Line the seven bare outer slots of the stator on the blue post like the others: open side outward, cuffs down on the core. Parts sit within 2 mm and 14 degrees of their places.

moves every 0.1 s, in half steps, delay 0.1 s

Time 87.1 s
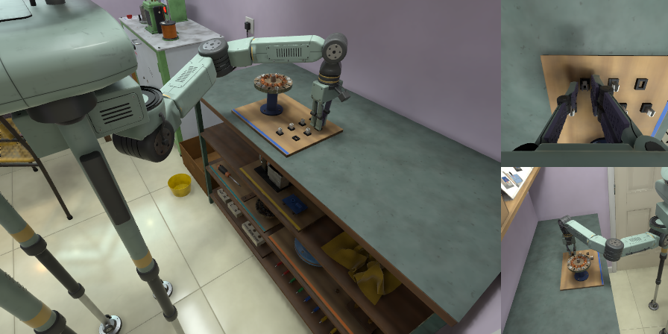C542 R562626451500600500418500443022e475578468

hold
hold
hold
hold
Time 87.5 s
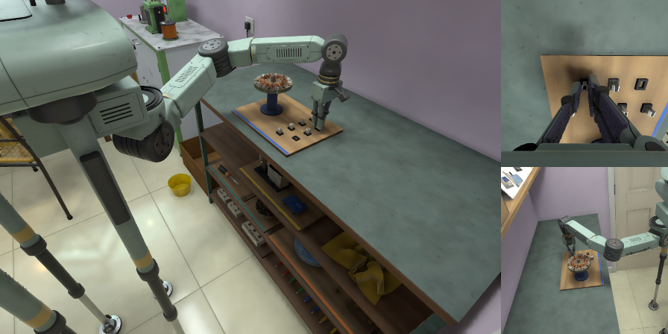C542 R562626451500600500418500443012e475578468

hold
R500500500500500500497
hold
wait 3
R500486500
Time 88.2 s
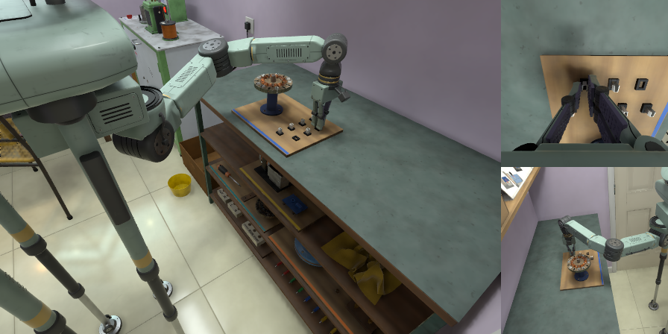C542 R562626451500600500418500443012e475578468

R498470500
R496446503500504498500
R491430509500506500500
R479416524500510500500
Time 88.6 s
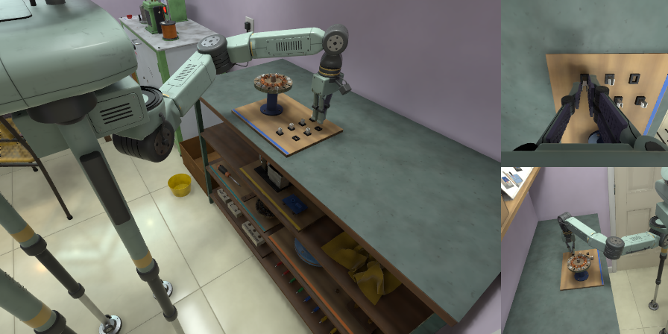C542 R561616452500600500416500445012e474574467

R468412538500514500500
R456420552500516500500
R445428561500520500500
R438442569500520502500
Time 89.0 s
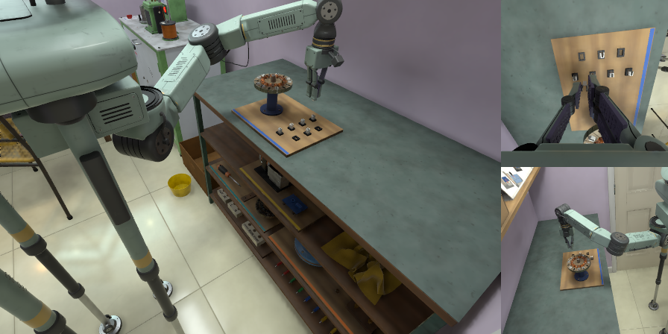C542 R552599462501600500410501456012e466566467

R437452573500520502500
R432460580500522502500
R430468580500522500500
R430476580500518500500
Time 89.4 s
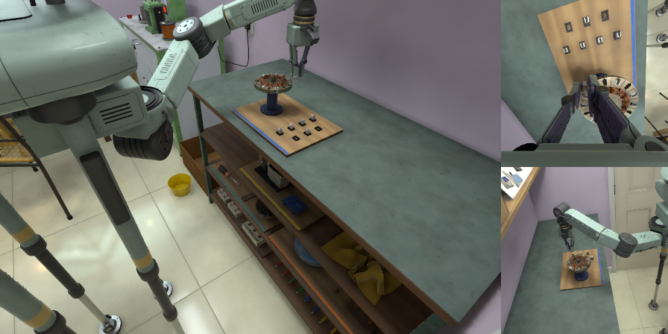C542 R538590478501600500404501470012e455564470

R430484580500518502500
R432496580500516502500e448488502
R435508575500514502500e447490500
R452520554502510500500
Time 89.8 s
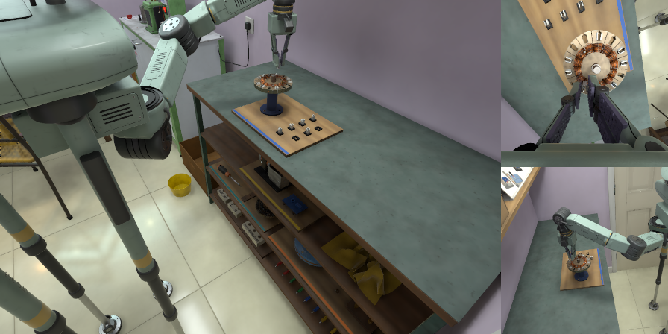C542 R524589495500600500402500482012e444563471

R474530530
R490528512500502500500
R497520505
R500510500
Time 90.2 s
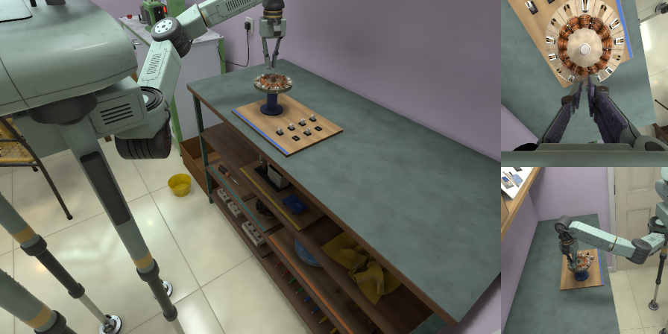C542 R520594499500600500401500485012e440566472

R500508500
hold
hold
hold
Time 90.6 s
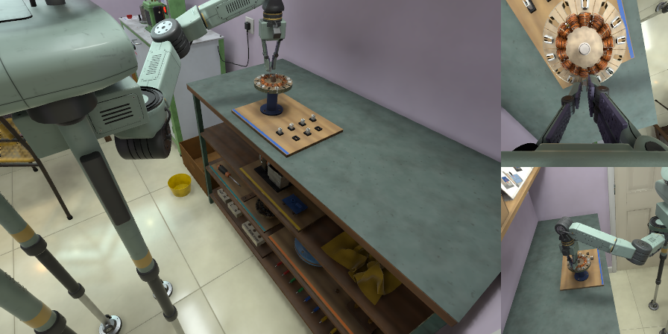C542 R520595499500600500401500484012e440566473

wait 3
R502504500
R502508500
R500512500
R498512500
R500510500
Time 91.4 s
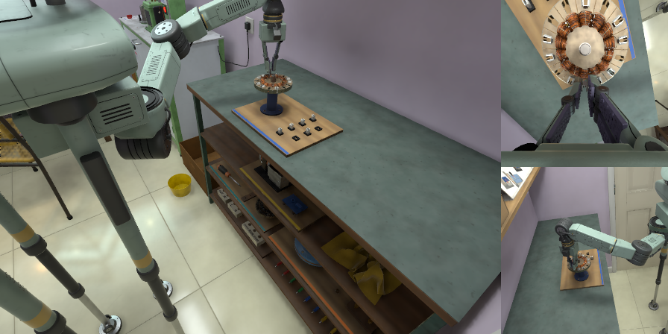C542 R520597499500600500401500484012e439567473

R502508500
R502506500
hold
hold
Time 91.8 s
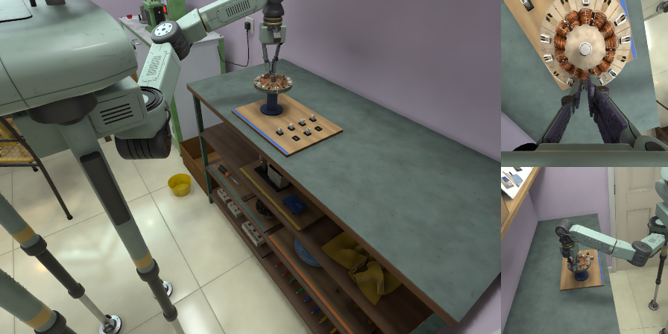C542 R520598499500600500401500484012e439568473

hold
R500500500500500500510
hold
hold
hold
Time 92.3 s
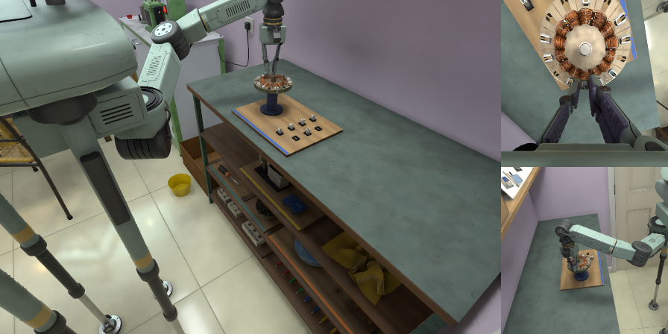C542 R520598499500600500401500484022e439568473

hold
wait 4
R500490498
R501480496
R510468484500498500500
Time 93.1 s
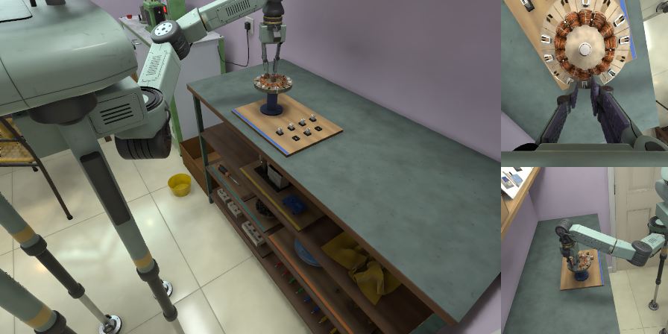C542 R520596499500600500401500484022e440567473

R522464470500496500500
R540468447500490500500
R553476427500484500500
R561490415500480502500
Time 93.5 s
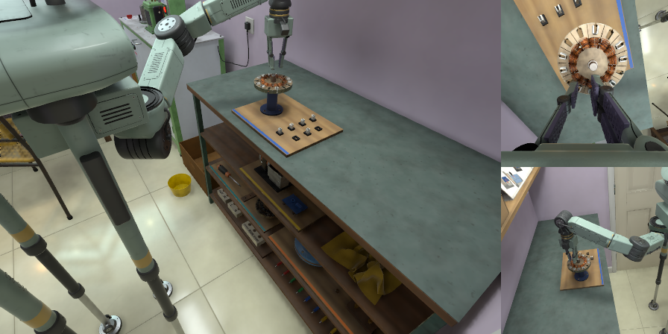C542 R528590488500600500403500477022e446563471

R561504413500480500500
R561522413500478500500
R558536418500476500500
R553552427500476500500
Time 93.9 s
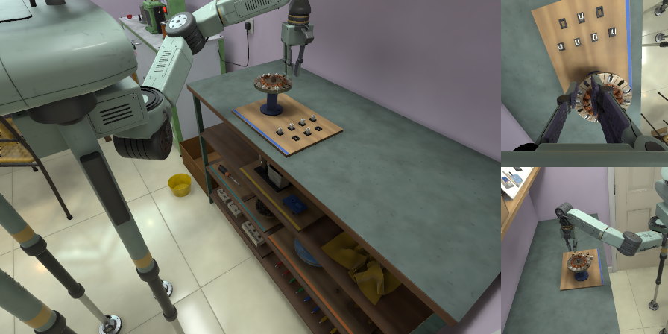C542 R541593470499600501408500462022e456561468

R545566438500478498500
R535582452498480498500
R523590468498482498500
R512582484500486500500
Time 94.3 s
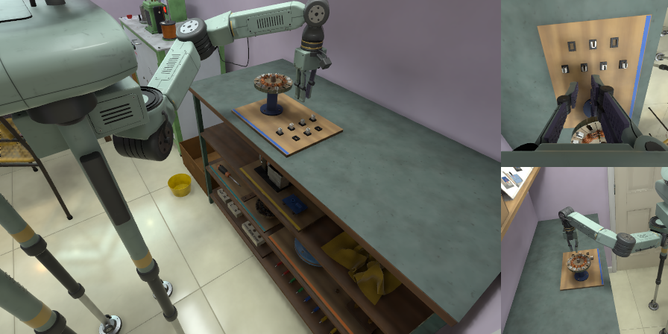C542 R548610460500600500414500448022e461567469

R505570493500490500500
R502548498500494498500
R500530500500496498500
R498516500
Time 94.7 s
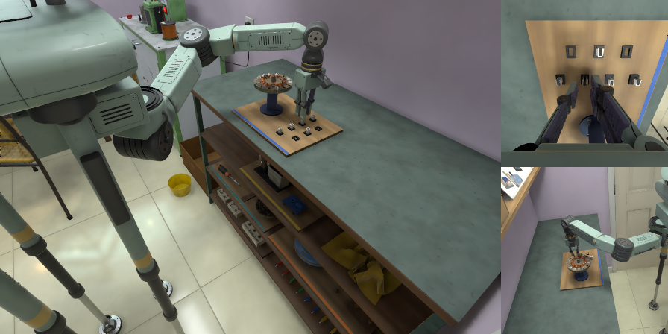C542 R549621459500600500417500444022e460572471

R500508500
hold
hold
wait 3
R500506500
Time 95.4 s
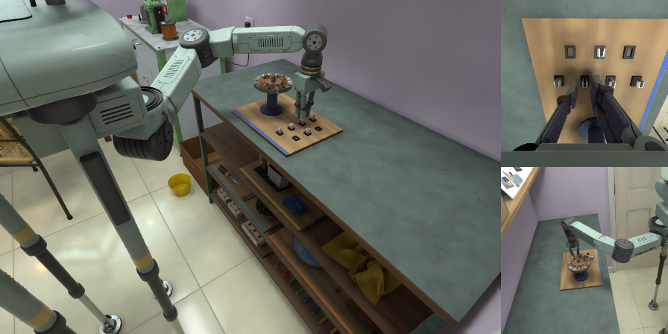C542 R549622459500600500418500443022e460572471

R500512500
R500518500
R500518500
R500512500
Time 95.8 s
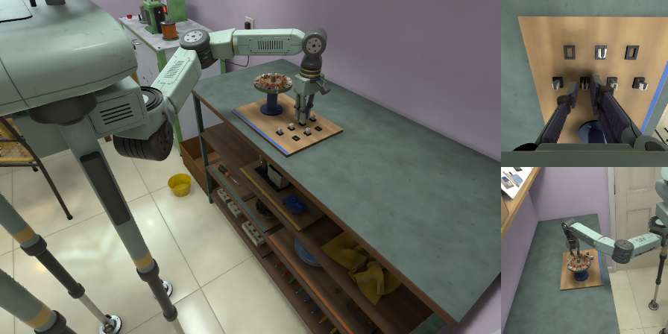C542 R549625459500600500418500443022e460574472

R500508500
hold
hold
R500500500500500500488
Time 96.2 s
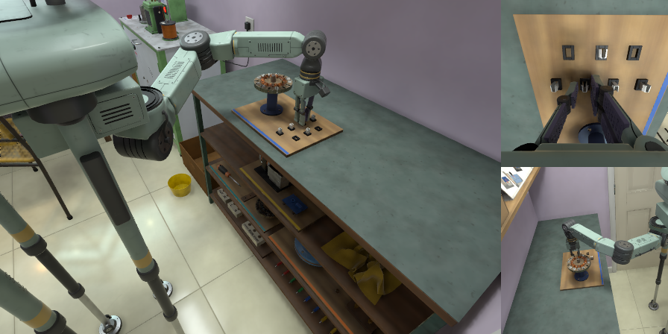C542 R549626459500600500418500443022e460574472

hold
hold
hold
hold
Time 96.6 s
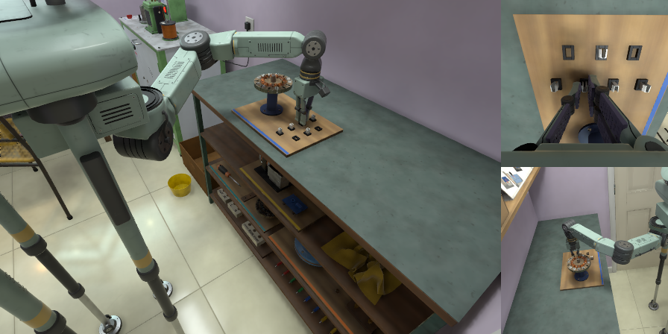C542 R549626458500600500418500443012e460574472

hold
R500500500500500500497
hold
hold
R500486500
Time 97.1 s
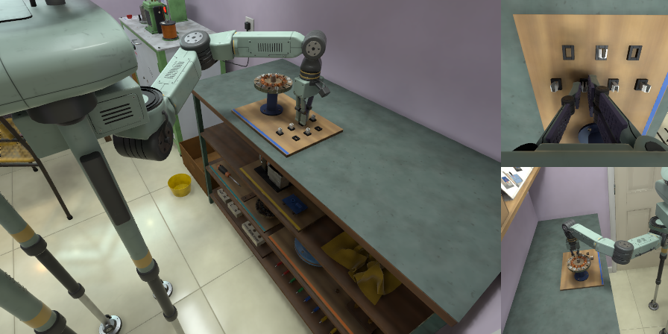C542 R549626459500600500418500443012e460574472

R500470500
R498444500
R494424503
R487408510
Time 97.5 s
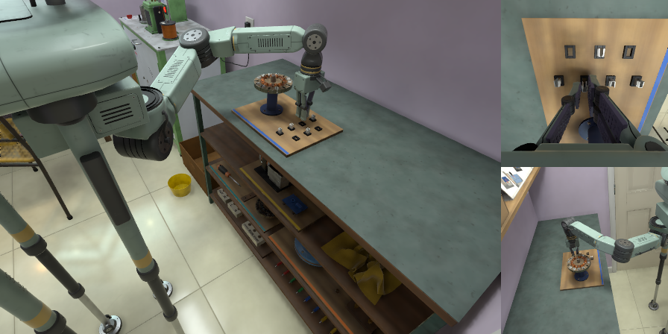C542 R549618459500600500418500443012e460569470

R478398516
R466404526
R453414536
R440436546
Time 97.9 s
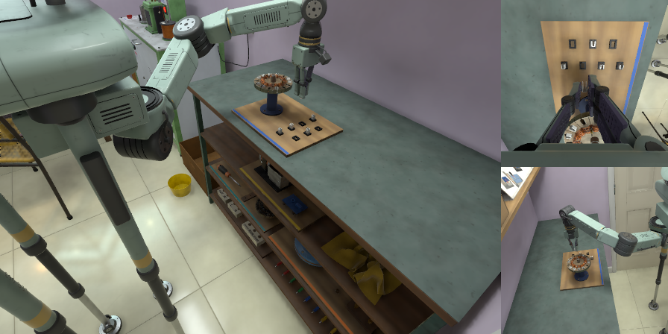C542 R543597463500600500418501443012e455561468

R438464544
R453494536
R471514523
R487520510
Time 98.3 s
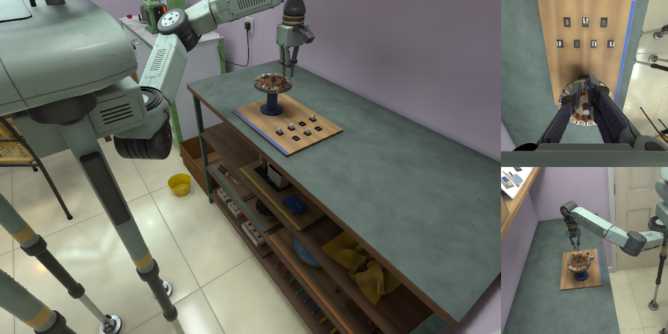C542 R532591471501600500418501443012e446560469

R494518503
R498512500
R500508500
hold
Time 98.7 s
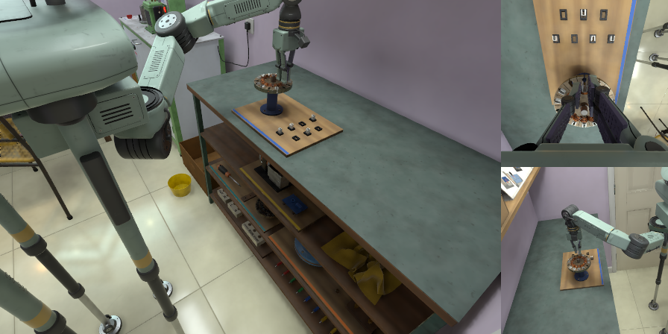C542 R531594472500600500417500444012e445561470

hold
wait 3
R500502502
R500504502
R500508500
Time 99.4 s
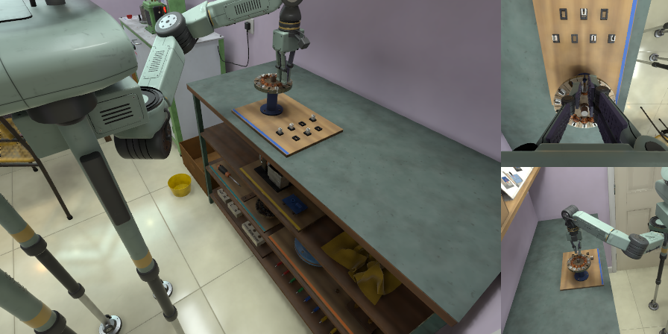C542 R531595472500600500418500443012e445562470

R498510500
R498512500
R500510500
R502508500
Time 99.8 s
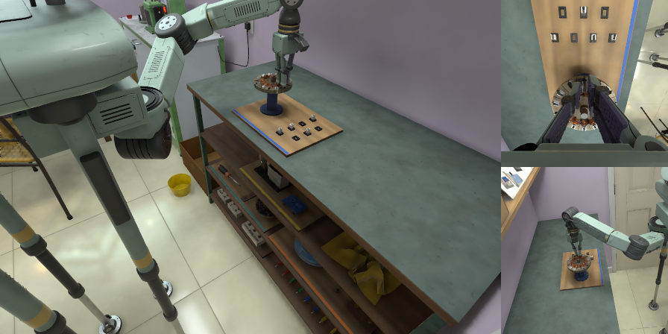C542 R531597472500600500418500443012e444563471

R502506500
R500504500
hold
hold
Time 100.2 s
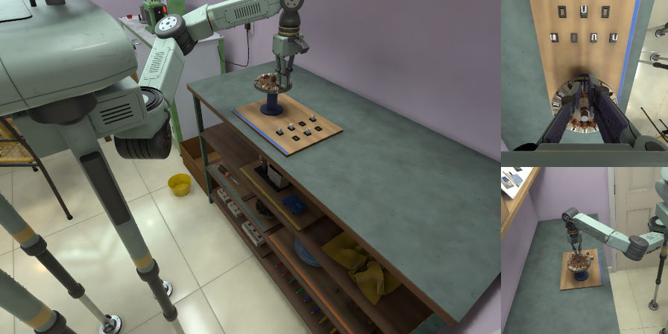C542 R531598472500600500418500443012e444563471

hold
R500500498500500500510
hold
R500500500
hold
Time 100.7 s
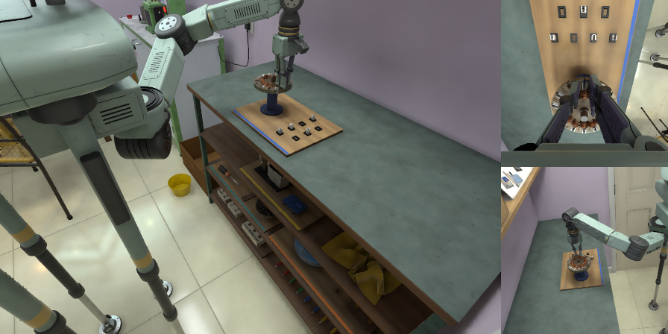C542 R531598472500600500418500443022e444563471

hold
hold
R500492500
R502482498
R504474487
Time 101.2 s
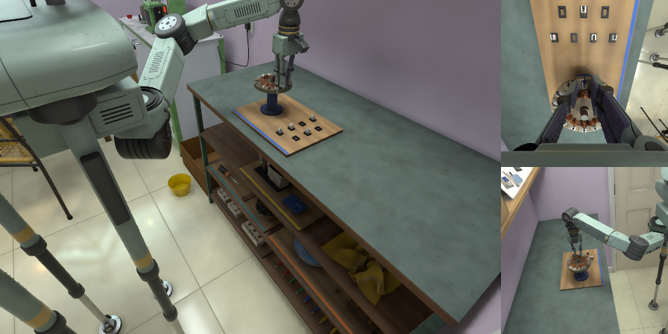C542 R531597472500600500418500443022e445562471

R510476474
R516492451
R524514433
R525542429
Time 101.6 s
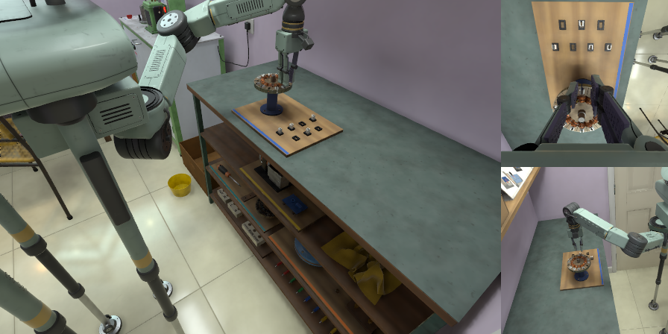C542 R534595462500600501418500443022e448560469

R522564438
R517582455498500500500
R511588470
R506578485
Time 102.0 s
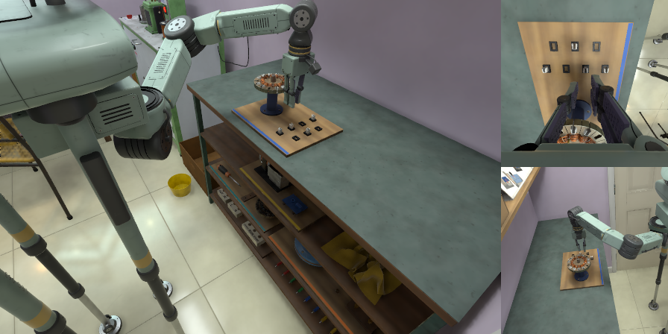C542 R538611452500600500418500443022e451566471

R501564492
R500544498
R500526500
R500514502
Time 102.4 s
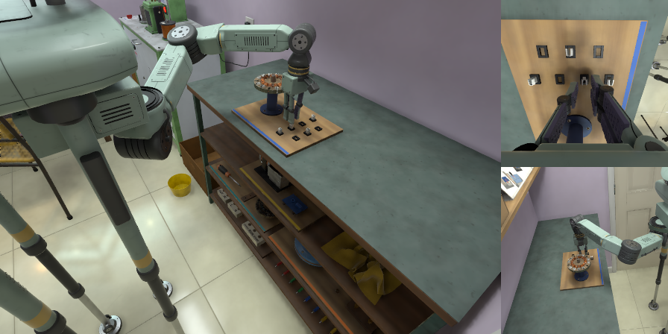C542 R538621451500600500418500443022e451570473

R500506500
R500502500
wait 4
R500508500
R500514500
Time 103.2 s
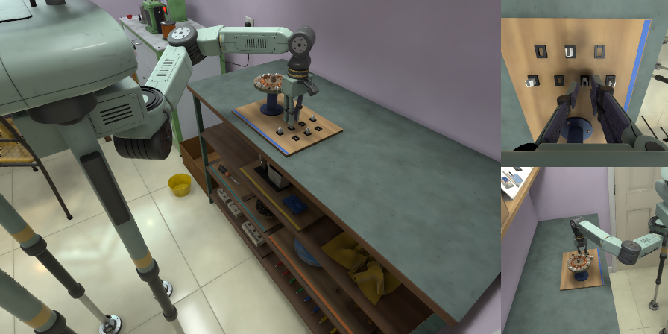C542 R538622451500600500418500443022e451571473

R500518500
R500516500
R500514500
R500508500
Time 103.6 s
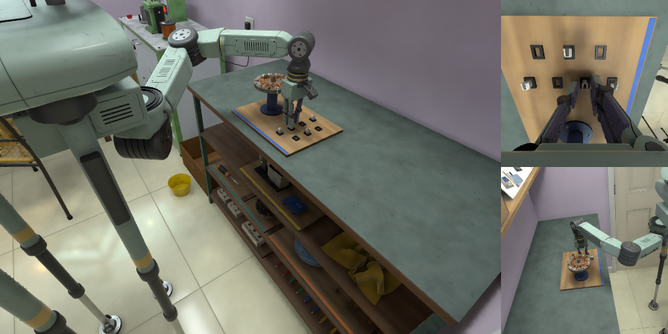C542 R538625451500600500417500444022e451573474

hold
hold
R500500500500500500488
hold
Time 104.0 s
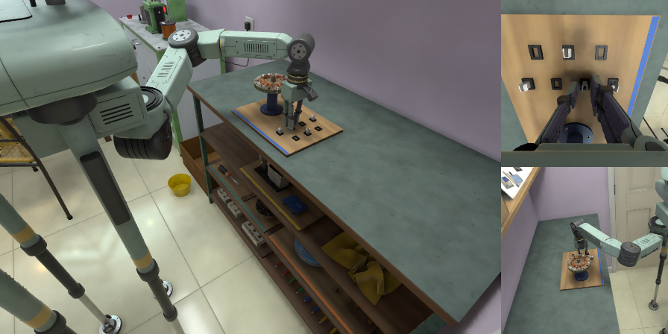C542 R538626451500600500418500443020e451573474

hold
hold
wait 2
R500500500500500500497
hold
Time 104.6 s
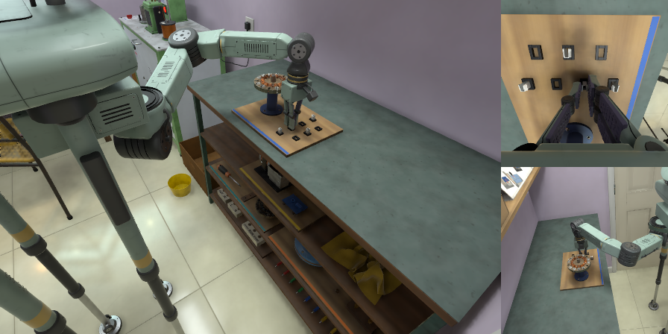C542 R538626451500600500418500443012e451573474

hold
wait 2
R498486500
R498468500500498500500
R498442502500490500500
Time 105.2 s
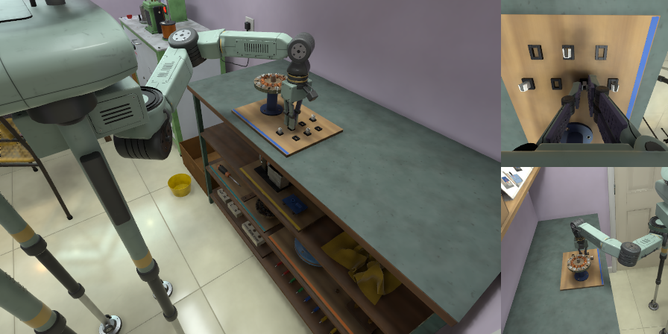C542 R538624451500600500418500443012e451571473

R497422505500480500500
R490408512500472500500
R481402521500464500500
R469408533500460500500
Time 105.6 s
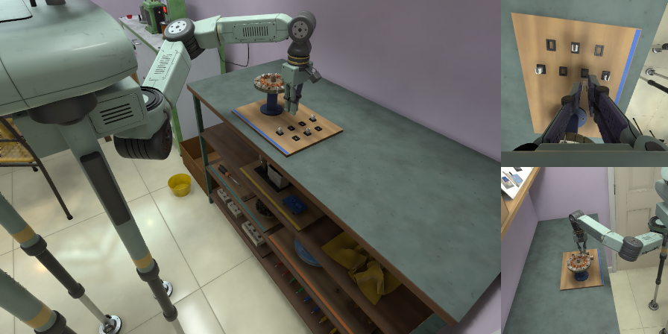C542 R537607453500600500428500431012e449562470

R459418545500458500500
R450434557500456502500e453460483
R443448564500454502500
R438464569500456500500
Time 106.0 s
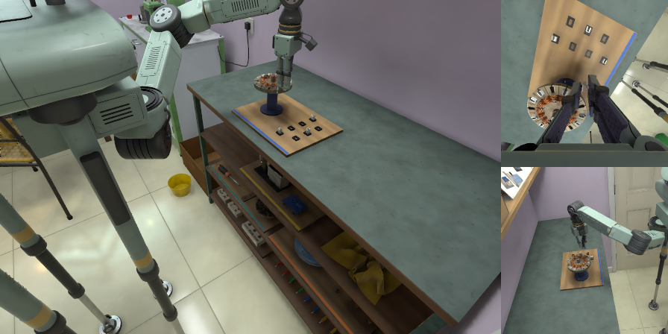C542 R527591463500600500453500412012e439554467

R431478576500456500500
R431496578500460502500
R433510574500466502500
R450524555500476500500
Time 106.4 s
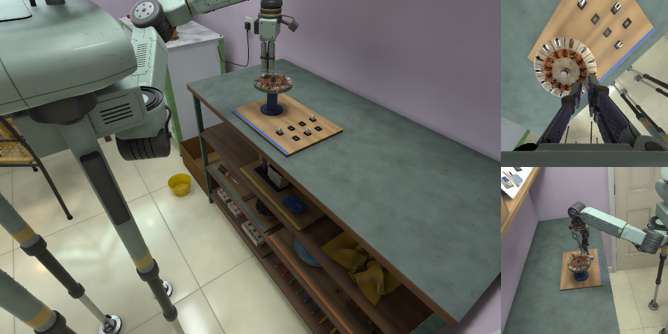C542 R513587479500600500482500402012e427553466

R469532533500484500500
R486530516
R497522507502496502500
R500512502
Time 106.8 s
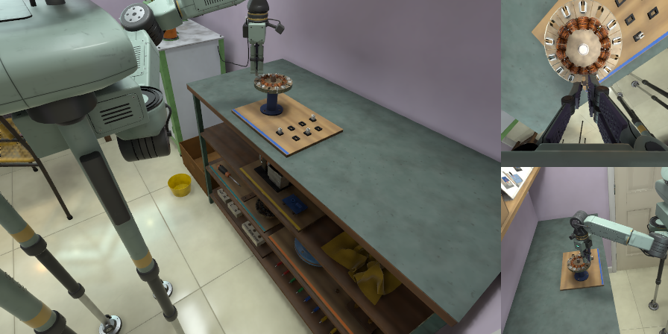C542 R508593485500600499492500400012e422556467

R500506500
hold
hold
hold
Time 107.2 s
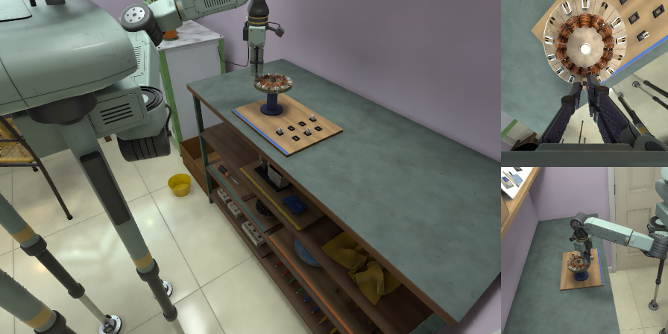C542 R508594486500600500492500400012e422556467

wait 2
R500502498
R500506498
R502508500
R502510500
R500512500
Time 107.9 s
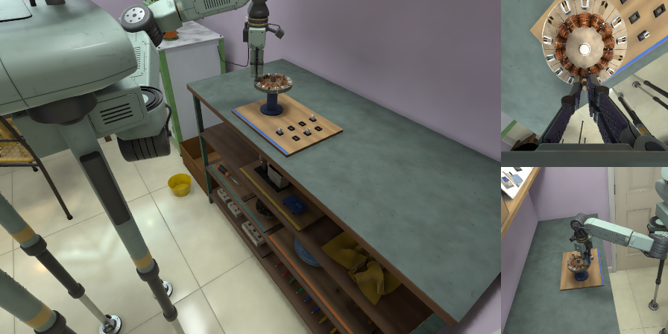C542 R508596485500600500492500400012e422557467

R500512500
R500508500
R500506500
R500504500
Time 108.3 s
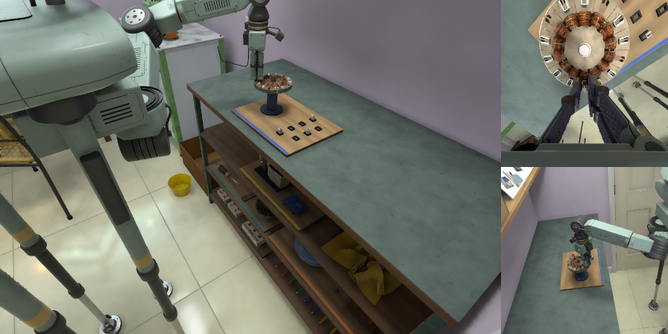C542 R508598485500600500492500400012e422557467

hold
hold
R500500500500500500510
hold
hold
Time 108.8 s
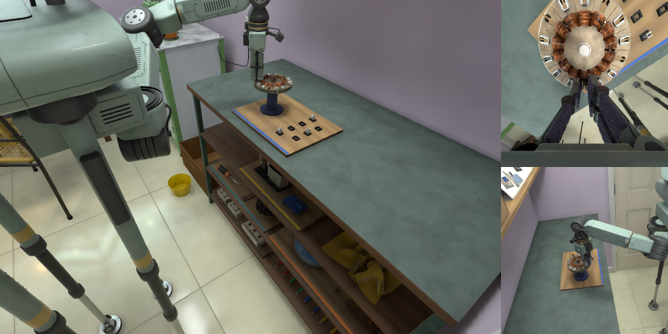C542 R508598485500600500492500400014e422558467

hold
hold
hold
R500490498
R501480496
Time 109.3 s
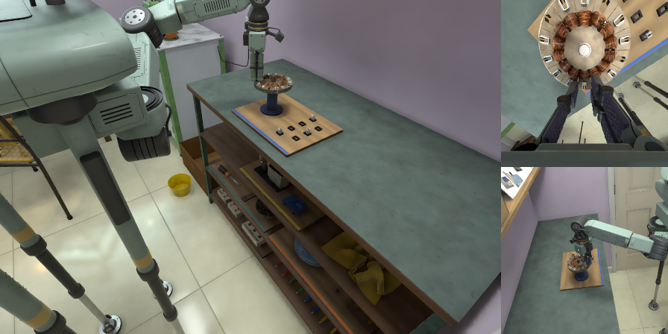C542 R508598485500600500492500400022e422557467

R508470485500504500500
R517466467500512500500
R527474443500522500500
R538484421500532500500e533504507
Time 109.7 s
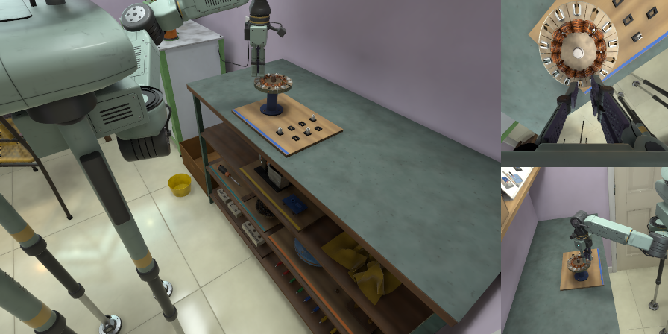C542 R510592480500600500487500401022e425554466

R543500414500538500500e539522516
R543512414498542500500e545524517
R540524419498544500500
R538534421500546500500
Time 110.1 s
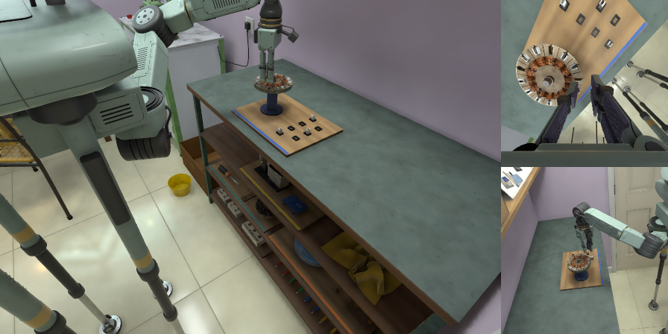C542 R519592462500600500459500409022e434558469

R533548428500546500500
R530560436498544500500
R524574450498542500500
R519580465498538498500
